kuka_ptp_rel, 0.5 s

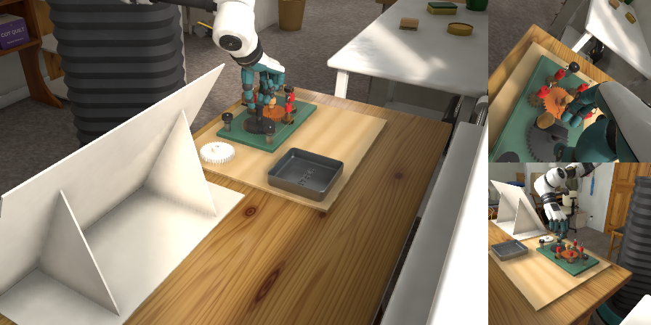R joints -2 55 81 90 -65 -67, 369 -480 90, 0 0 -100, 64 77 0, 29, tips 15 25 124, 24 68 126, 6 69 125, -10 40 66, -22 39 60. Torso joints 417. Base. Camera 305 -1421 550, 3 83 -56, 100 -3 1

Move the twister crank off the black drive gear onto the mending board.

PTP_REL {A1 1.28, A2 -2.37, A3 -2.50, A4 -1.99, A5 -0.46, A6 -1.93}
GRIP(28.7)
